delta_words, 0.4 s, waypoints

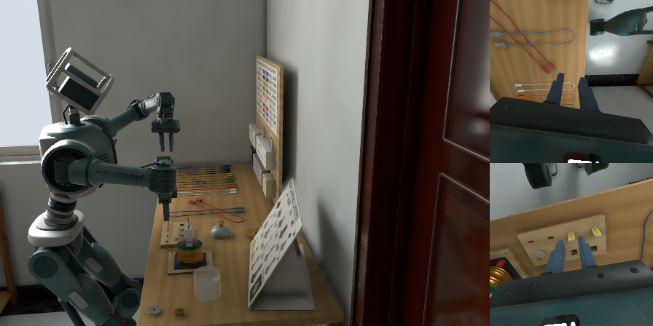R -310 729 1741, 0 100 -1, -12 1 99, 25. L -335 524 1988, 0 100 0, -99 0 14, 27. Base. Camera 805, 0 29 96, 100 1 0

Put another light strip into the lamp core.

R down 27 near 1 tipaway 0 B500500500
